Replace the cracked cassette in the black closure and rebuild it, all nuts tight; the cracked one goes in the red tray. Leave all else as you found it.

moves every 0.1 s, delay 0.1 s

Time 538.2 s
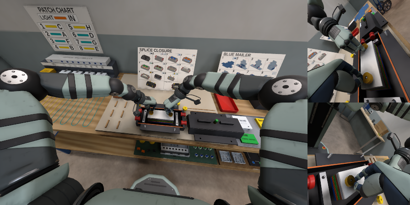C550 R521622334499600501409499460000t509536601i515548606m506537554r492536547e576544289 L495624338501600501409501458000t511457599i514455603m506462553r492464547e417544296 E506549

L500500496i504521489
R502500498t504496502i500500499m500499503r500499503 L501499497500501501500t504497499i502514494m500501502r500501503
R501499499t503493502i499503500m499500504r500499504 L501499499t503509504i500501500m500501503r500501505
Rt504493503i499504500m499500505r500500505 Lt503516505i499494501m500500506r500502508
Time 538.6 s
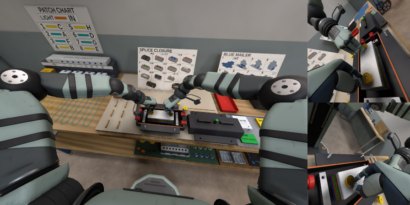C550 R521622335499600500409499460000t509533602i514548605m506537557r492534551e576544290 L495624338500600502409501458000t509458599i514454604m506463554r492465548e417544296 E506549

Rt504493502i498504500m500500504r500500504 L501499499t503516505i499494501m500500505
R501499498t505495502i499502500 L500498497t503515504i499494501
R502496498500501500500t505495502 L500497497t504512503i500498501m500500502
R502492498t506495502 L500493497t504509502m500500502
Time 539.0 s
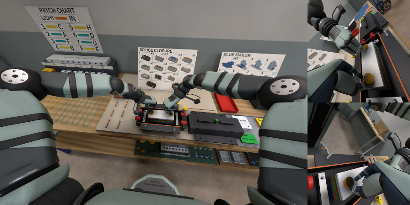C550 R521621335499600501409499460005t511527604i513552605m506537562r492534556e576544290 L495623339500600501409501458007t512475605i513448605m506463559r492466555e418544297 E506549

R502490498 L501489498t502503501
R501490499t501500500 L501489499t499498500m499500502
R500493500t498502499 L500491499t499495499
R500496500 Lt499496499
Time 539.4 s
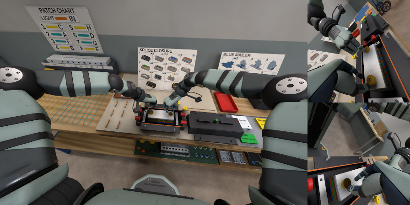C550 R521618335499600500408499460008t515524605i513552605m506537562r492534556e576543290 L495619339500600501409501458009t514477605i513448606m505463561r492466555e417542296 E506549

Rt498502499 Lm500500501
hold
hold
R500500498500504500500t500497500i500503500 L500499499500505500500t499502500i499498500
R501500498500510500500t500493500i500506500 L500499498500510500500t499505500i499494500
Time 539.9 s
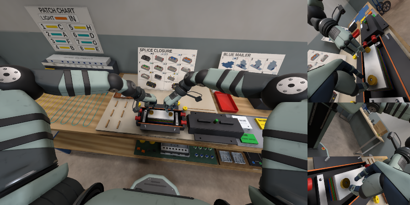C550 R521618335499600500408499460005t512527604i513552605m506537562r492534556e576542289 L495618339500600501409501458006t513474605i513448606m505463562r492466555e417542296 E506549

R502499498500518500500t500491500i500509500 L501500498500518500500t500508500i500491500
R503499497500525500500 L501500496500525500500t500507500
R503499497500529500500 L501500496500530501500
R503500497500531500500i500501500 L501500496500531501500
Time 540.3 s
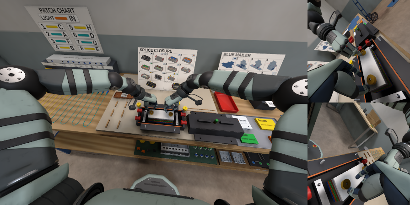C550 R522618335499600500401499483018t512519604i513560605m506537562r492534556e583542286 L495619338501600501402501482017t513481605i513440606m505463562r492466555e418543296 E506549

R503500497500530500500 L501499496499530500500
R502499497500528500500e514500491 L501500496499528500500
R501499498500521499500 L500500496500522500500
R501499498500514500500 L500500497500515500500
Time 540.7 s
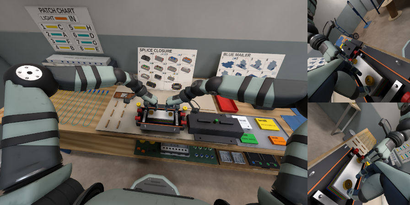C550 R523618334500600500403499526019t512517604i513562605m506537562r492534556e590541281 L495619337500600500403500525019t512483605i513438606m505463562r492466555e425543300 E506549

R500499498500507500500
L500499499500502501500
hold
R500500499
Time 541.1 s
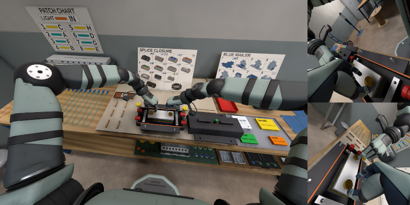C550 R523618334500600500408500539019t512517604i513562605m506537562r492534556e592540280 L495619336500600500408500538019t512483605i513438606m505463562r492466555e429542301 E506549

R500500499500500500500
R500503499500503500500 L500503498500502500500
R500506498500505500500 L500506498500504500500
R501509498500504500500 L500509498500504500500
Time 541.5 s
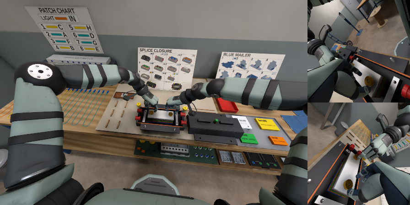C550 R523618334500600500408500540019t512517604i513562605m506537562r492534556e592541280 L495619336500600500408500539019t512483605i513438606m505463562r492466555e429542301 E506549

R501510499500503500500 L500510498
R500509499 L500509498500501500500
R499507499 L500507499
hold
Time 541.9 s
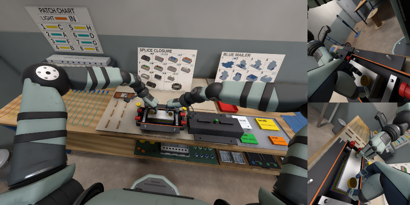C550 R523623334500600500410500544019t512517604i513562605m506537562r492534556e592543281 L495623336500600500410500543019t512483605i513438606m505463562r492466555e430544302 E506549

L500501499
hold
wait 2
R500500499t501502500i500498500 Lt500497500i499503500
Rt501505500i500495500 Lt500494500i499506500
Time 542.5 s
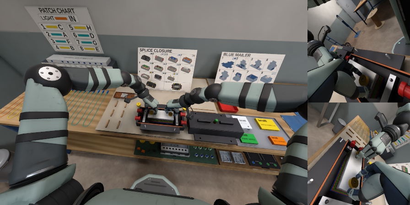C550 R523623334500600500410500544019t512517604i513562605m506537562r492534556e592543281 L495624336500600500410500543019t512483605i513439606m505463562r492466555e431545302 E506549

Rt500505500 Li500507500
Rt500504500i500495500 Lt500495500i500507500
Rt500503500i500495500 Lt500501500i501507500
Rt500504500i500495500 Lt501494499i501508498
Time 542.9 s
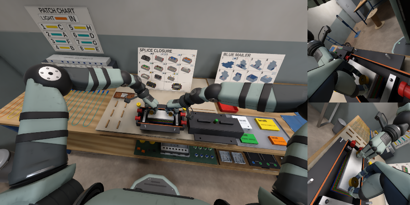C550 R523624334500600500410500544012t513522604i513556606m506537562r492534556e592543281 L495624336500600500410500543011t513478605i513445606m505463562r492466555e431545302 E506549

Rt500505499i500494498 Lt502482494i503519493m500500498r500500498
Rt501516495i503483494m500500498r500500498 Lt503470488i505528486m500500497
Rt503527489i505473487m500500497 Lt504468486i506530484r500500497
Rt503529487i505471486r500500497 Lt504468486i507531484m500500497
Rt503530487i505470485m500500497 Li506531484r500500498
Rr500500498 Lm500500497r500500498
Rm500500497r500500498 L499499499t504468485r500500498
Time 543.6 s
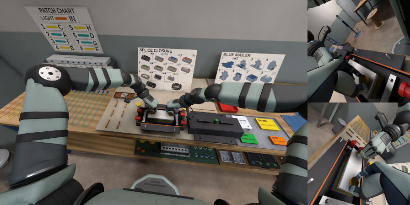C550 R523624334500600500410500544008t513525604i513554605m506537558r492534552e592543281 L495624336500600500410500543009t513476604i513447606m505463557r492466551e430545302 E506549

Rr500500498
R500499499500498500500 L499499499500498500500m500500498r500500498
R500499499500489500500m500500498r500500498 L499499499500489500500e489505499
R500499500500480500500 L499499499500480500500
R499499500500476500500 L499499498501477499500t505469486m500500498r500499499
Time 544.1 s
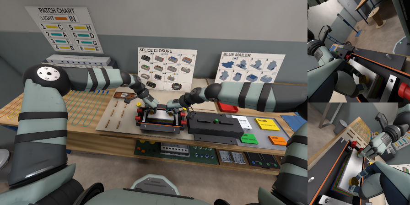C550 R523624334500600500408500539008t514525604i513554605m506537556r492534550e591543281 L495624336500600500407500537008t512476604i513447606m505463555r492466549e428545302 E506549

R499499500500477500500m500501498r500501498 L499499499501478499500
R499499499500481500500 L499498499500480500500
R499499499500484500500t496529486 L499498500500483500500t511469486m500499499r500499499
R499499499500486500500 L499498500500486500500
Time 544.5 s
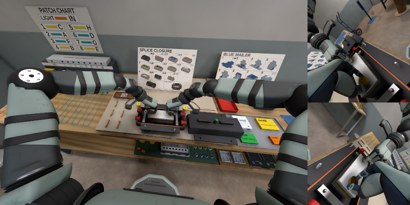C550 R523623334500600500400500508008t520525604i513554605m506538553r492535548e587544284 L495624335500600500400500507008t506475604i514447606m505463554r492465548e421545300 E506549

R499499498500487500500 L499498500501487500500t514469486
R499499498500487500500t492528487r500501499 L499498500501487500500
R499499497500488500500t490527487 L499499497500488500500t514470486
R499498497500488500500 L499498495500489500500
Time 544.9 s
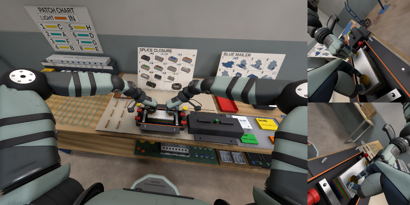C550 R523623334500600500401500487006t518527604i513553605m506538553r492536547e583544286 L495624336501600500401501485006t508474603i513449605m505462553r492464547e418545297 E506549

R499499495500487500500 L500499495500489501500
R502500495499488499500t507518492i505474486 L500500495499488501500
R506499496500489499500t507509497 L503500491499490500500t508478489i506526485
L504500489499494501500
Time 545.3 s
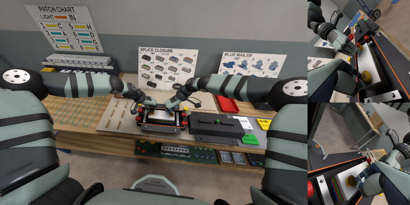C550 R522623334500600500404500472000t508546595i515543602m506538553r492536546e581544287 L496624337501600501405501470000t513467602i514452604m505462553r492464547e419544296 E506549

R508499496500498500500t506508497i504478488 L505500489
Rt507508496 Lt502480490i504519489
R508499496i504477487
R503499497500500500500t508509495i505477486 L503498497500500500500t503479489 B500500500
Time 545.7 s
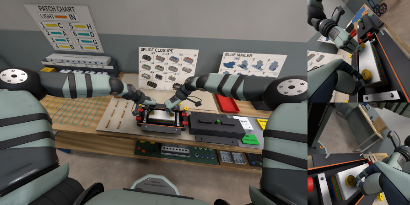C550 R523623334499600500406499465000t508547597i515543603m506538553r492536546e580544288 L495624337500600501407500463000t513464601i515460601m505462553r492464547e419544295 E506549

Rt508510495i505476486 Li504520488
Rt507510494 Lt508484492
R505499497500501500500i506478487
Rt507510493
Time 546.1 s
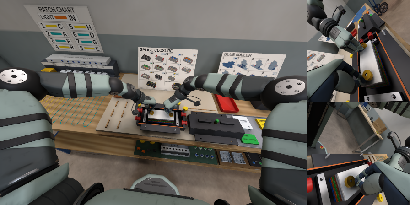C550 R521623334499600500407499464000t507547597i515541603m506538553r492536546e578544289 L494624338500600501408501462000t508456598i516465601m505462553r492464547e418544296 E506549

L502499494500501501500t504514506i497486505m500501504r500501504
R505499498t506506495i506483491m500499501r500500501 L502499496t504517506i497483505m500502510r500502508
R503499498t504494501i503496499m500498503r500499504 L502500498t504517505m500502507
R502500499t503482505i501510504m500499505r500499506 L502500499i499487503
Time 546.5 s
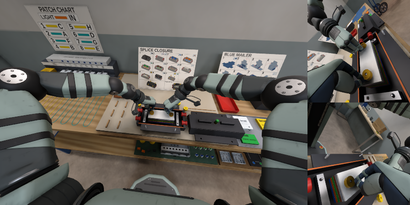C550 R521623334498600501407499464000t507546596i515541603m506538553r492536547e578544289 L494623338500600501408500462000t507462601i515460602m505463557r492466551e418544296 E506549

R501500500t503481505i500513504m499499508r500500506 L501500500t502505501m500500502
R501499499i500513503r500499505 L500499500i500497501
R502497498t503487504i499506501m500500504 L500497500m500499501
R501494499t504491504i499501500 L501493500i499500500
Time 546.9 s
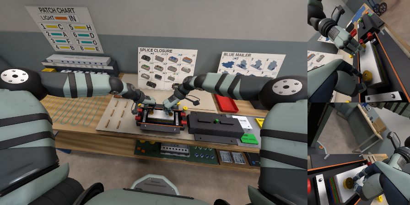C550 R520623335499600500407499464001t509531600i515553607m505536561r492535554e577544290 L494624339500600501407500462005t512474604i514447606m505464562r492466555e417544297 E506549

R501490499t505494504i498498499 L501489499
R501488499t506496503 L500488498
R500489499t501502501i499499499 L500489498
R500493499t499504499 L500493499
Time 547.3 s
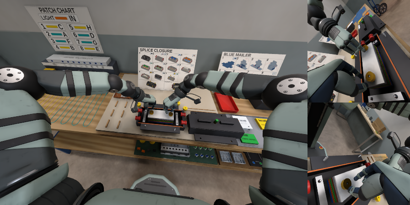C550 R520619335499600500406499465010t514522605i514553607m505536562r492534555e577542289 L494620339500600501407500463006t512474604i513447606m505463562r492466555e417542296 E506549

Rt498504499
Rt499503500i499500499
hold
Rt500500501 Li500499500
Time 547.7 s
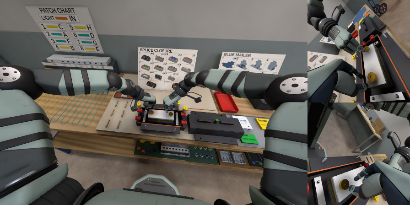C550 R520618335499600500406499465006t513526604i513552606m505536562r492534555e577542289 L494618339500600501407500463006t512474604i513447606m505463562r492466555e417541295 E506549

R500499498500504500500t500496500i500505500 L500499498500503500500t501504500i500496500
R501499498500511500500t500492500i500508500 L501499497500508500500t501507500i500492500
R503499497500521500500t500492500i500508500 L502500496500515500500t500508500i499492500
R505500496500530499500 L503500496500522500500
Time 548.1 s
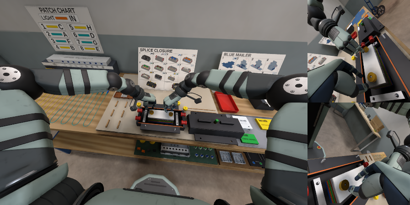C550 R520618335499600500404499472011t513523605i513556605m506537562r492534555e579542288 L494618339500600501405500467011t513477604i513444606m505463562r492466555e417541295 E506549

R506500496500535499500 L503500495500527500500t500503500
R506499497500536500500i500501500 L503500494499529500500i500499500
R505499497500530500500 L502500494499529500500
R503499497500521500500e510500493 L503499495500528500500
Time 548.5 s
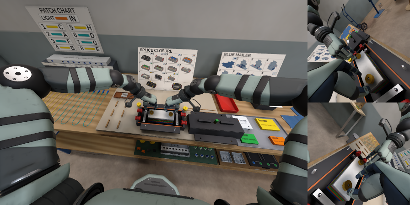C550 R523618334500600500403500524019t513517605i513561605m506537562r492534555e590539280 L495619337500600500400500508019t513482604i512438606m505463562r492466555e423542299 E506549

R501500498500512500500 L502499496500523500500
R500500499500505500500 L501500496500516501500
L501500497500508500500
L500500498500503500500
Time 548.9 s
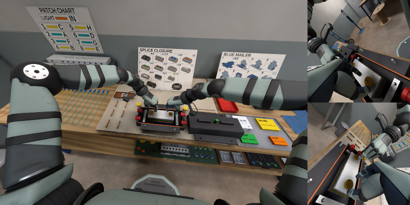C550 R523618333500600500408500539019t512517605i513561605m506537562r492534555e591539279 L496619336500600500407500537019t513483604i512438606m505463562r492466555e428542300 E506549

hold
hold
R500502499500498500500 L499502499500497500500
R500506499500496500500 L499505499500494500500
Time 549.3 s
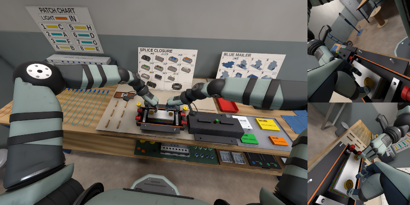C550 R523618333500600500408500538019t512517605i513561605m506537562r492534555e591539279 L496619336500600500408500538019t513483604i512438606m505463562r492466555e429542300 E506549

R500509498 L499509499500495500500
R500511498500498500500 L500510499500497500500
R500509499 L500509499
R500506499 L500507499e500508504
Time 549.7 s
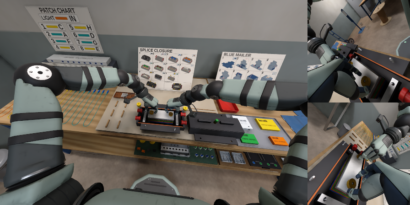C550 R523621333500600500406500535019t512517605i513561605m506537562r492534555e591541281 L496622336500600500405500532019t513483604i512438606m505463562r492466555e427543301 E506549

R500503499
hold
hold
hold
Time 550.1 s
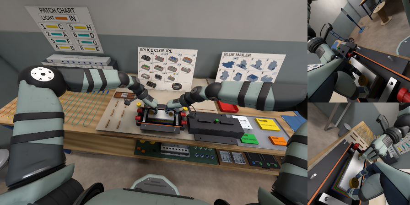C550 R523623333500600500406500534019t512517605i513561605m506537562r492534555e591542281 L495624336500600500405500532019t513483604i512438606m505463562r492466555e427545301 E506549

Rt500503500i500498500 Lt500499500i500503500
Rt500506500i500495500 Lt500495500i500506500
Rt500507500 Li500506500
Rt500506500i500495500 Lt500496500i500507500
Rt500503500i500495500 Lt500496500i500507500
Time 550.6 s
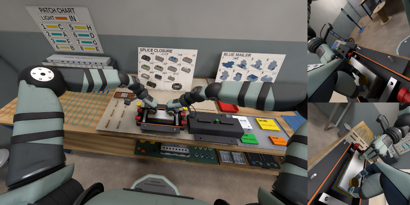C550 R523623333500600500406500534012t513523605i513557605m506536562r492534555e591542281 L495624336500600500405500532013t513479604i512443606m505463562r492466555e427545301 E506549

Rt500502499i500498499 Lt500501500i500503499
Rt501515495i502487496m500500499r500500499 Lt501488497i502515495m500500499r500500499
Rt503527489i504475490m500500497r500500497 L499500499t503475491i505526488m500500497r500500498
Rt504534484i506468484 Lt504467485i507533482r500500497
Rm500500497 Lm500500497
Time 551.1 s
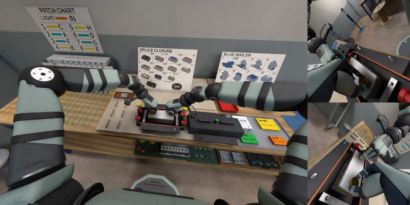C550 R523623333500600500406500535008t513525604i514555605m506537560r492534553e591542281 L495624336500600500405500532009t512477604i513447605m505463560r492466554e427545301 E506549

Rm500500497r500500498 Lt505467485m500500497r500500498
Rr500500498 Li507533482r500500498
R499499499500498500500m500500497r500500498 L499499499500498500500m500500497r500500498
R499499499500489500500 L499499499500489500500
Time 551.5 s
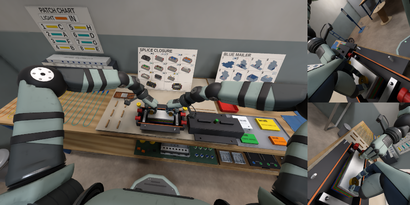C550 R523623333500600500406500534008t513525604i513555605m506537557r492534550e591542281 L495624336500600500405500531009t512476604i513447605m506463557r492466551e427545301 E506549

R499499500500480500500m500500498r500500498 L499499499500480500500m500500498r500500498
R499499500500477500500m500500498 L499499499500477500500m500500498
R499499500500478500500 L499499499501478500500
R499499499500480500500t498532484m500501498r500501499 L499499499501480500500t510468485m500499498r500499499
